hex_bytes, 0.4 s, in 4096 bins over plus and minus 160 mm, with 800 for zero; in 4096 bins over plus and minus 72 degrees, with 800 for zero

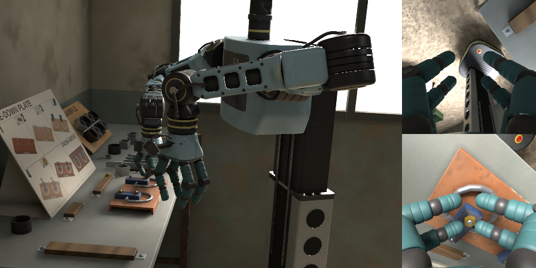R -130 512 1479, 0 100 0, 52 0 -85, 13, tips 19 -15 109, 19 14 109, -19 14 109, -19 -14 109. L -25 375 987, 1 100 -1, -70 1 72, 33, tips 19 25 131, 19 -25 131, -19 -25 131, -19 25 131. Base. Camera 546, 1 24 97, 100 -4 0

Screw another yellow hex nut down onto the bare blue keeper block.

7A77498028027FF246E29800800800800800800800800800800800800800800800800800800B3A800800800800800800800800800800800800800800800
